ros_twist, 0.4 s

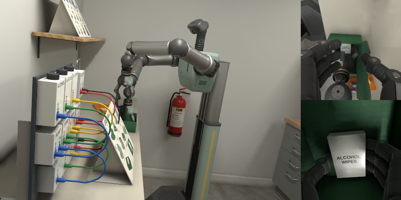R 522 53 872, 1 0 -100, -98 20 -1, 52, tips 0 -38 145, 23 31 146, 0 31 147, -23 32 147. L 577 191 1096, -4 -18 -98, 97 -22 0, 34, tips 0 26 145, 23 -25 146, 0 -25 146, -23 -25 147. Base. Camera 849 1787 1451, -26 -94 -21, -96 24 13

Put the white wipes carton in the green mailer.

right_twist: {linear: {x: 0.001, y: -0.001, z: 0.014}, angular: {x: 0.00, y: 0.00, z: 0.00}}
right_gripper: {position: 0.056}
right_thumb: {thumb_x: 0.000, thumb_y: -0.014, thumb_z: 0.001}
right_index: {index_x: 0.000, index_y: 0.011, index_z: 0.001}
right_middle: {middle_x: 0.000, middle_y: 0.008, middle_z: 0.001}
right_ring: {ring_x: 0.000, ring_y: 0.008, ring_z: 0.000}
left_twist: {linear: {x: 0.000, y: 0.000, z: 0.000}, angular: {x: 0.00, y: 0.00, z: 0.00}}
left_gripper: {position: 0.034}
left_thumb: {thumb_x: 0.000, thumb_y: 0.000, thumb_z: 0.000}
left_index: {index_x: 0.000, index_y: 0.000, index_z: 0.000}
left_middle: {middle_x: 0.000, middle_y: 0.000, middle_z: 0.000}
left_ring: {ring_x: 0.000, ring_y: 0.000, ring_z: 0.000}
cmd_vel: {linear: {x: 0.000, y: 0.000}, angular: {z: 0.000}}
